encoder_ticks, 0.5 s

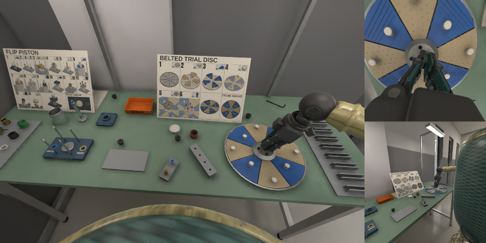R joints 91 62 86 126 -88 -75 -17, 602 -199 57, 4 22 -97, 99 -17 0, 8. Torso joints 610. Base. Head 17 47. Camera 126 22 609, 66 20 -73, 29 -96 0
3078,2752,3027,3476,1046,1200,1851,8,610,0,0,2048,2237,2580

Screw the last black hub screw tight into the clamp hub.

3079,2746,3020,3514,901,1173,2519,0,613,0,0,2048,2237,2579
